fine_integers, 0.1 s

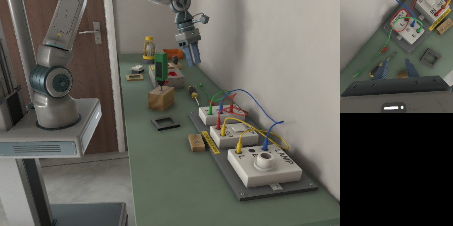R 582 107 196, 26 -15 -95, -54 -84 -1, 46. Base. Camera 463 -960 482, 2 90 -43, 100 -2 -1
58174,10735,19641,29154,-8498,4499,4584,0,0,0

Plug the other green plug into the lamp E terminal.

59431,14480,19669,28808,-10658,2904,4834,1,0,-1
